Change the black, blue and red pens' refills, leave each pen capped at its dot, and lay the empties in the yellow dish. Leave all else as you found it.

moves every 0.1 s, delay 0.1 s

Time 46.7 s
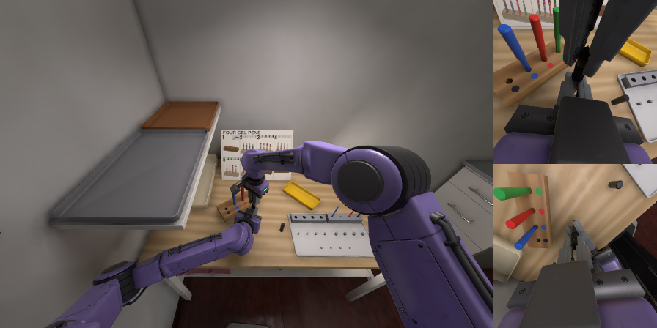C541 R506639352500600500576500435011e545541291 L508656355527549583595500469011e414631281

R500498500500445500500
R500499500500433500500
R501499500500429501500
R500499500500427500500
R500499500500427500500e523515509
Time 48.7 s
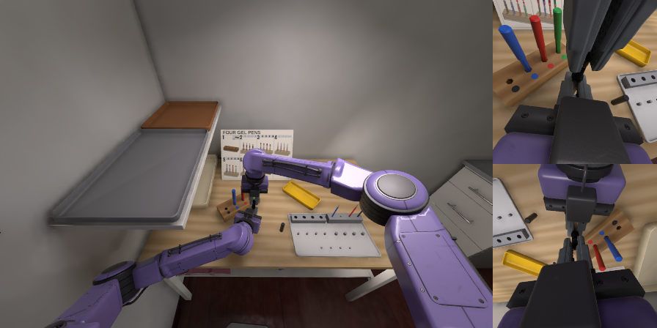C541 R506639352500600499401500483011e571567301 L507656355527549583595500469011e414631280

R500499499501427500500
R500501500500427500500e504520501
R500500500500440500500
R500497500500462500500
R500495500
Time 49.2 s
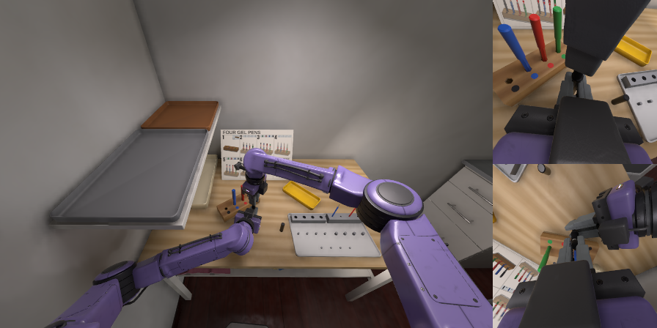C541 R506638352500600500453500412011e572573301 L507656355527550583595500469011e414631281

R500496500500494500500
hold
R500500500
hold
hold
R500493499
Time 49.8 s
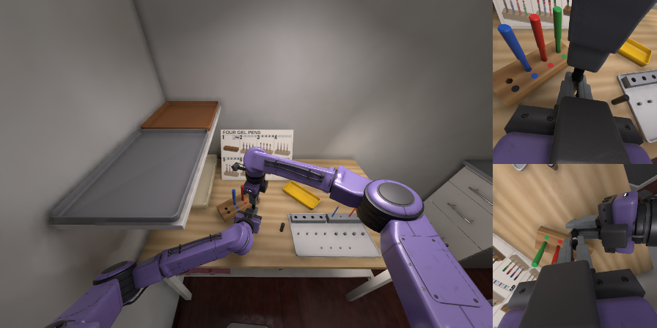C541 R506637352500600500458500409011e572573301 L507656355527550583595500469011e414631281

R501484500500501500500
R503476501500502500500e504490498
R507473503500506500500e505489498
R517480509500515500500
R529489515500526500500
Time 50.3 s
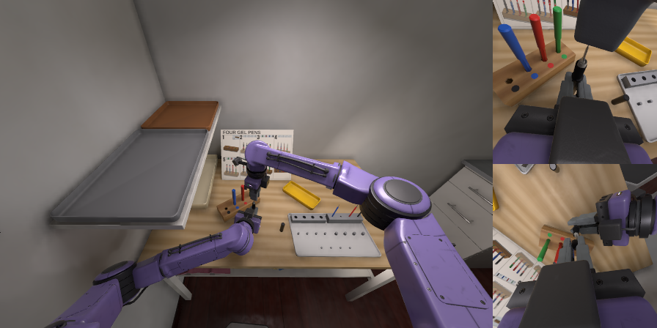C541 R509629353500600500452500412011e574569301 L508656355527550583595500469011e414631281

R542499521500536500500
R549504525500543500500
R550510525500547500500e517500496
R546516523500547500500
R539530519500537500500
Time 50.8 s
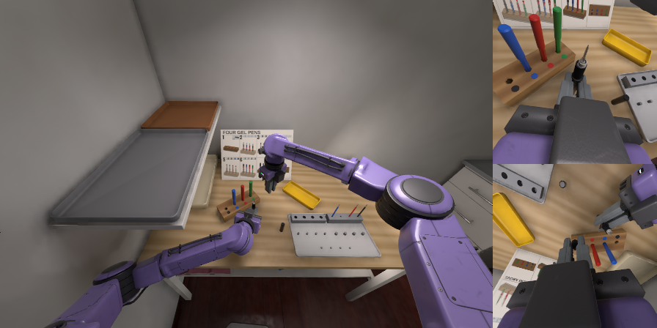C541 R527631362500600500411500454011e581568299 L507656355527550583595500469011e414631281

R532543516500525499500
R521557511500513499500
R511566506e496534502 Le500500501
R504571502501501500500e493539502
R500572500
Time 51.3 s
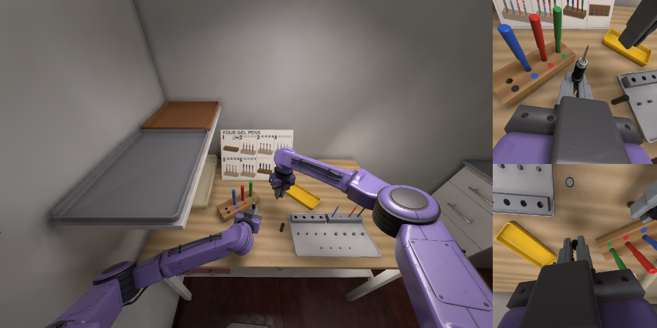C541 R536654367500600499403500475011e580578299 L507656355527550583595500469011e414631281

R499569500
R499563500
R499549500
R499535500
R499522500
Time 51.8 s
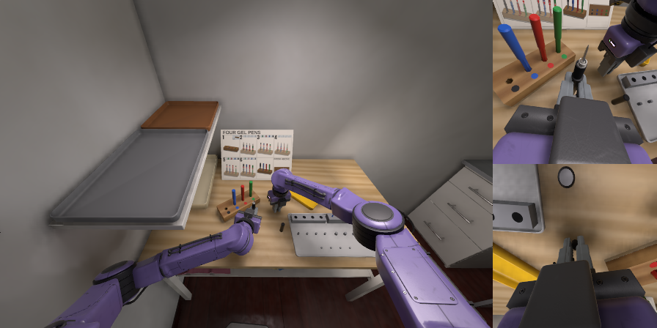C541 R536678367500600500403500475011e574591299 L507656355527550583595500469011e414631281

R499515499
R500509499
R500505499
hold
hold
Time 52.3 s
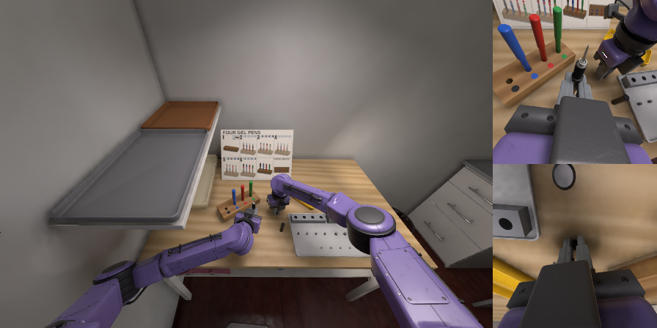C541 R535682367500600500403500475011e573593299 L507656355527550583595500469011e414631281

hold
R500500500500500500514
R500500500500500500510
hold
hold
R500495500
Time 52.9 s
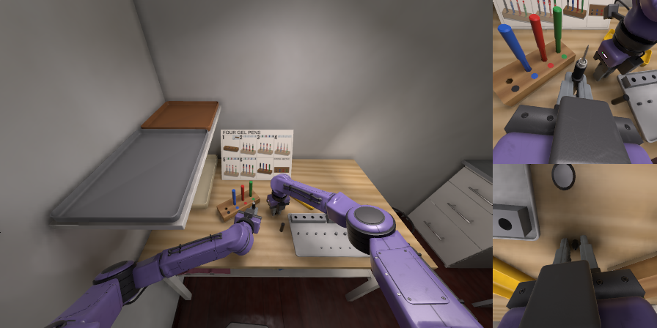C541 R535682367500600500403500475021e573593299 L507656355527550583595500469011e414631281

R500487500
R500471500500500500495e512486501
R500454500e518478500
R500439500
R500429500
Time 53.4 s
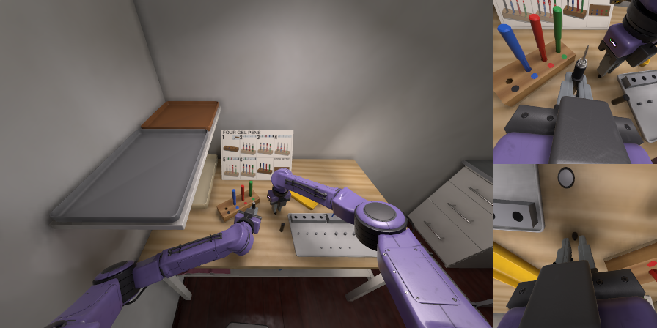C541 R535669367500600500403500475016e578586299 L507656355527550583595500469011e414631281

R499423499
R497421498e512461497
R494430494497506500500
R489447489492517499500
R486466486486529499500
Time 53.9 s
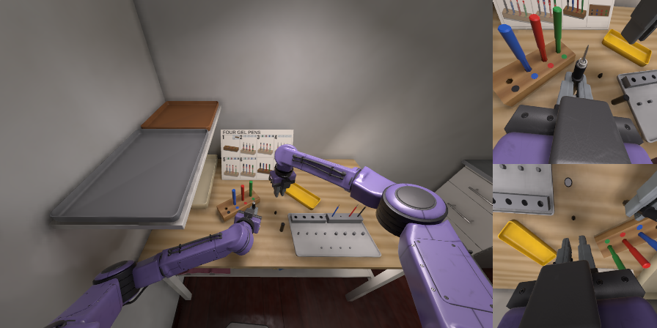C541 R534640365500600498402500481016e582571299 L507655355527550583595500469011e414631281

R484480485482539500500
R482488486480544502500
R481492485479547504500
R479494485480547507500e494506502
R477496485480548509500
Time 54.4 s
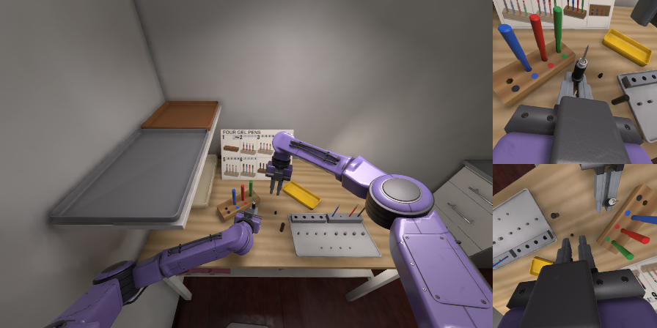C541 R527634359488596474408499540016e574569300 L508655355527550583595500469011e414630281

R476498486482548512500
R475499487484548514500
R474499488486548517500
R474498489489548519500
R476498491492545519500e550504480
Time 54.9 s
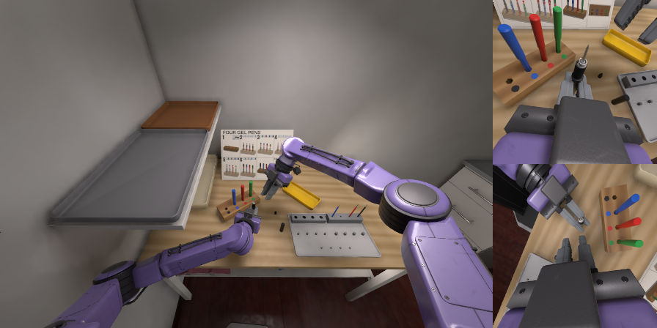C541 R516634354451583475455500589016e586570297 L507656355527550583595500469011e414631281

R479498494494541518500
R480500496497532515500
R481503497499521510500
R481507497500511506500
R482509498
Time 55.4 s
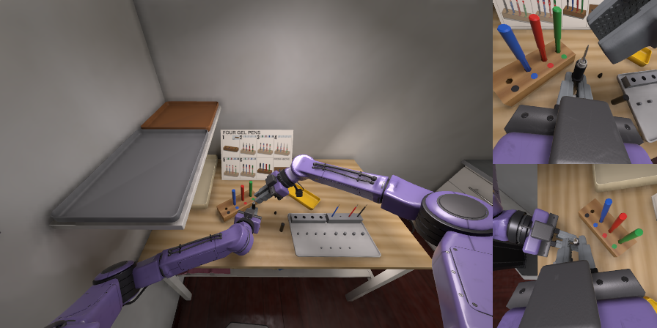C541 R507634352430571497496500600016e597572292 L507656355527550583595500469011e414631281

R486508499
R492505500
hold
hold
hold
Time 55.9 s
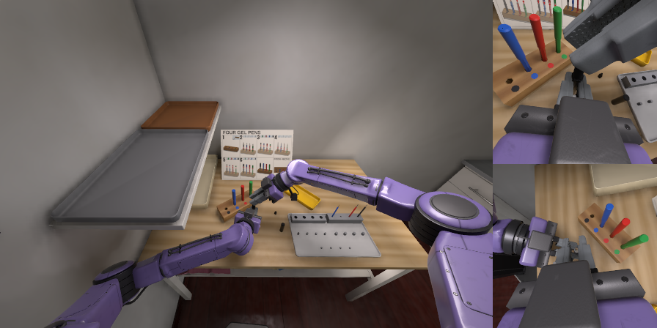C541 R504636352429570498497500600016e596573293 L507656355527550583595500469011e414631281

R500500499500500500484
hold
hold
R500500500
R500499500
R500493500500500499500
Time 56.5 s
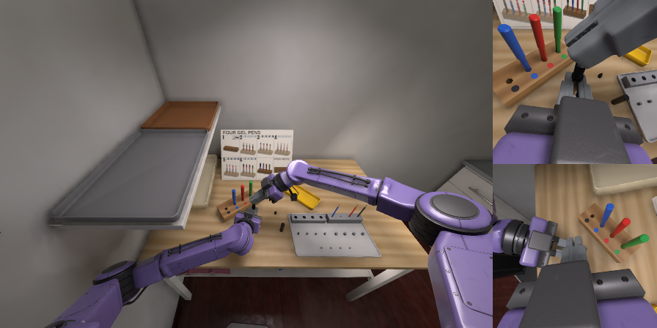C541 R504636352429570498497500600002e596573293 L507656355527550583595500469011e414631281

R500485500
R500471500
R500458500
R500445500
R500437499500499500500e503474493
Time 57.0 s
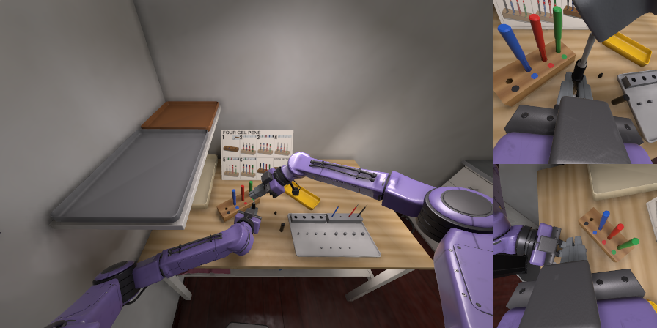C541 R504624352430571498498500600002e597566291 L507656355527550583595500469011e414631281

R504437500500497498500
R510445502499492496500
R527472506498482488500
R544501511498471481500
R558523515499462475500
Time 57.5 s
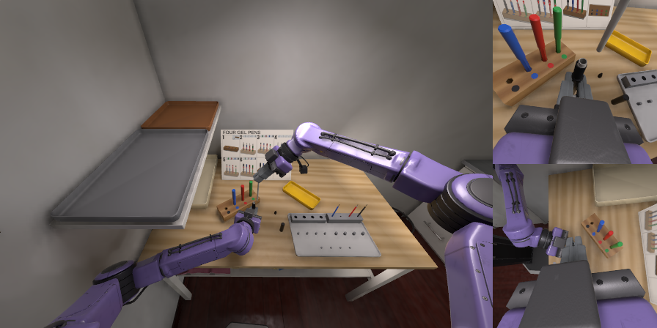C541 R511606354439578487482502598002e593558292 L507655355527549583595500469011e414631281

R565531518501458473500
R567532519505456472500
R567532520508456473500
R567531521511456474500
R567531523513456475500e489512505
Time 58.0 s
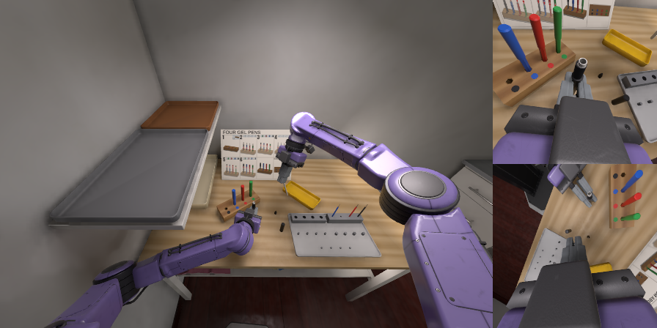C541 R538619361486594470431513572002e575562299 L508655355527550583595500469011e414631281

R565531525516455477500e509509500
R562531527518455479500
R557533527520455482500
R552536526522454485500
R545542525523454488500e553512481
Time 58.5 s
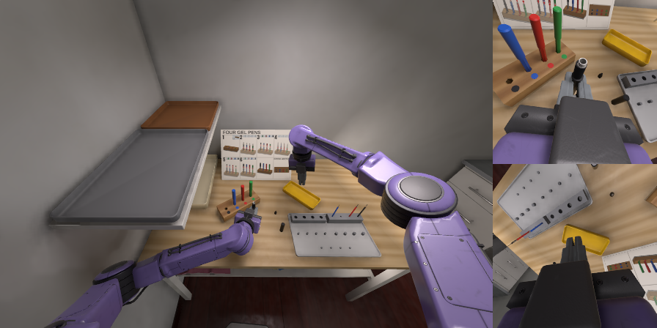C541 R563632372525597498406525524002e584565297 L507656355527550583595500469011e414631281

R539547524524453490500e555519477
R532552522525453493500e554526474
R525555520525454496500e550531472
R518555516523456499500e543532472 Le500499501
R513550512520461500500e534531473
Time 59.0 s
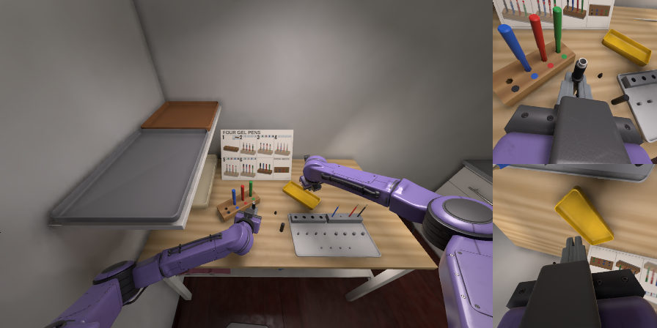C541 R576653381520587545410534474003e604575288 L507656355527550583595500469011e414631281

R509539508516469501500e524524479
R505527504511478501500
R502516502
R500508500503494501500
hold
